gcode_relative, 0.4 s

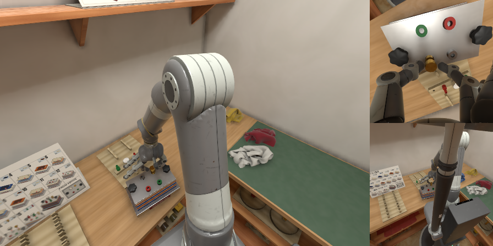R 476 -10 1022, 3 10 -99, 28 95 11, 29, tips 0 -28 176, 30 125 157, 0 25 178, -30 123 159. Base. Head -35 41. Camera 9 109 1719, 62 -43 -66, -57 -82 0

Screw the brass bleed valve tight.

G91 G1 X0.0 Y0.0 Z0.0 A0.0 B0.0 C0.0 S8.2
M100 (thumb) 0.0 6.6 -2.4
M100 (index) 0.0 -4.4 3.1
M100 (middle) 0.0 -10.9 -3.4
M100 (ring) 0.0 -1.6 1.5
